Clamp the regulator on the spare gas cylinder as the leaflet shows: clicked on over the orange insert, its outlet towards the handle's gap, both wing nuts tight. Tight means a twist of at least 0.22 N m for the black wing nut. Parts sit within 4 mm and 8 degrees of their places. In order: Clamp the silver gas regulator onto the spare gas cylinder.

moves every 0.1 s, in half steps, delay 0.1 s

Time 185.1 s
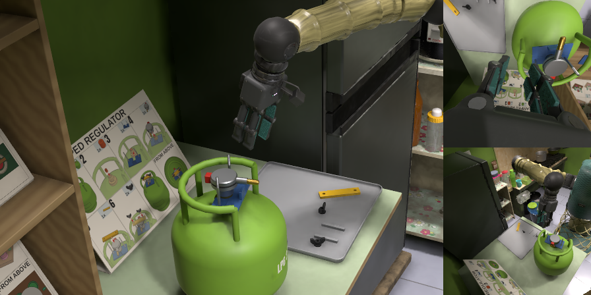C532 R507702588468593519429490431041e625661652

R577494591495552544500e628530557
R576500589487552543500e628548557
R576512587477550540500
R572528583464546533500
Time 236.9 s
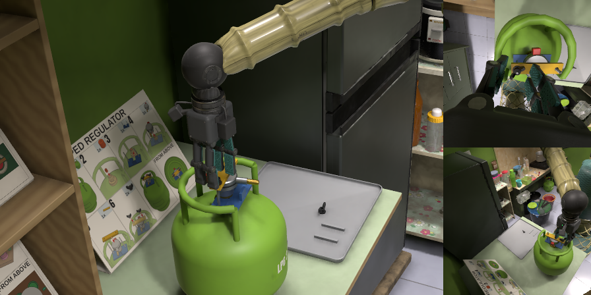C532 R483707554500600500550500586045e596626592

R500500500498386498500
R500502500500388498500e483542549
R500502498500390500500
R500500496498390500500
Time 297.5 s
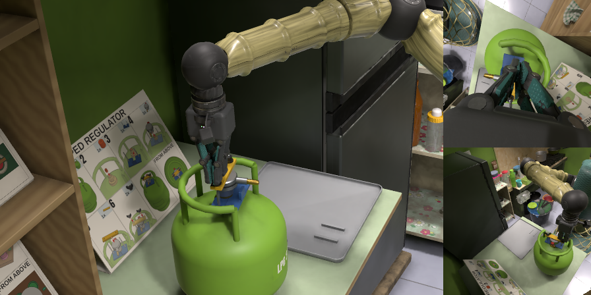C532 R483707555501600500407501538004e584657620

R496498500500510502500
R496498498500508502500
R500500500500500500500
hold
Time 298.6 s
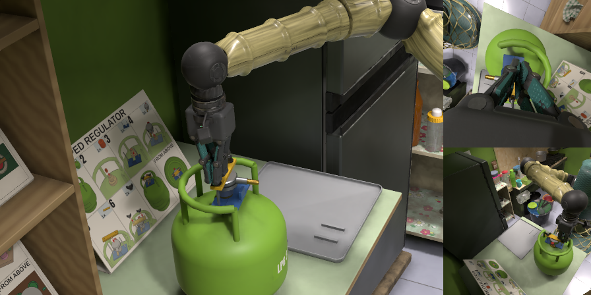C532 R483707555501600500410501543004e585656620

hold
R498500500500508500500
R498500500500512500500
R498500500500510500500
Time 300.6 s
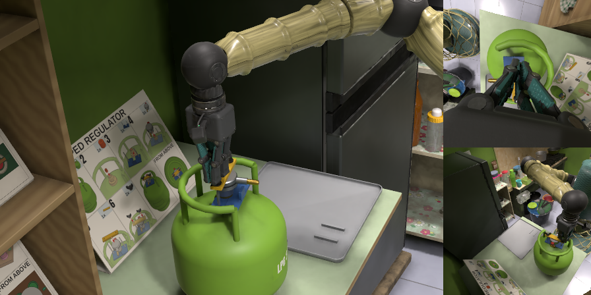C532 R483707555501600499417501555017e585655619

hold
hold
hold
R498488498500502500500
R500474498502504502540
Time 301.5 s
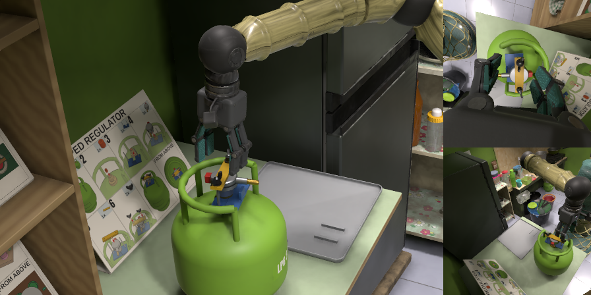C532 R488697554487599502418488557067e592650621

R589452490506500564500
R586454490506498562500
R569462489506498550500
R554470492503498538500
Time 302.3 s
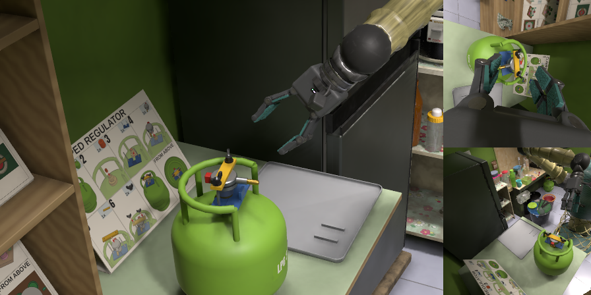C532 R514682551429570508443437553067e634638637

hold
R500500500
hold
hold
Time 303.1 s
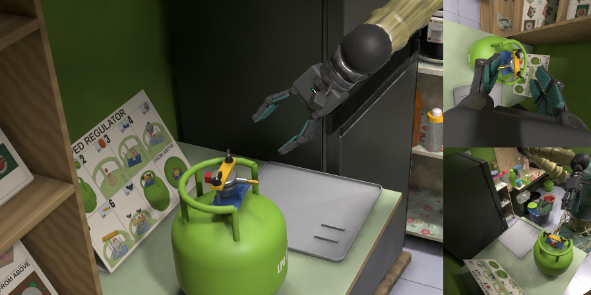C532 R514682551430571508443437553067e634638637

done
